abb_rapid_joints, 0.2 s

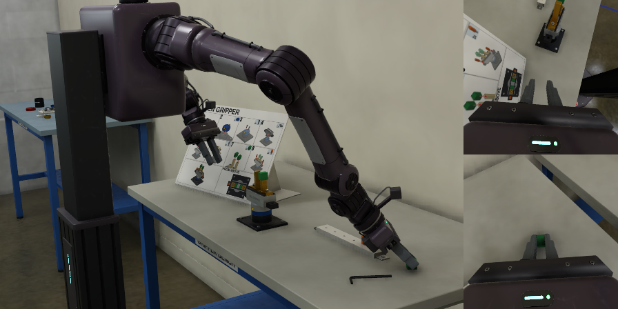R joints 63 73 -119 88 2 -35 -58, 478 -514 22, 59 -35 -73, -51 -86 0, 15. L joints 85 85 -120 125 -35 5 -134, 350 208 145, 14 -55 -82, -97 -26 1, 24. Torso joints 830. Base. Camera -551 -1636 621, 45 86 -22, 88 -47 -5
T_ROB_R: MoveAbsJ [62.6,72.6,-119.4,88.4,1.7,-34.7,-57.9], vmax, fine, tool0;
T_ROB_R: g_MoveTo 15.3;
T_ROB_L: MoveAbsJ [85.5,85.3,-119.5,124.7,-35.2,5.1,-133.6], vmax, fine, tool0;
T_ROB_L: g_MoveTo 23.6;
Set_torso [829.9];
Set_base [0.0,0.0,0.0];

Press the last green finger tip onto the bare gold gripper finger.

T_ROB_R: MoveAbsJ [64.1,75.5,-118.8,93.6,1.4,-36.6,-60.5], vmax, fine, tool0;
T_ROB_R: g_MoveTo 0.0;
T_ROB_L: MoveAbsJ [85.5,85.4,-119.6,124.7,-35.2,5.1,-133.7], vmax, fine, tool0;
Set_base [-0.1,-0.1,0.0];
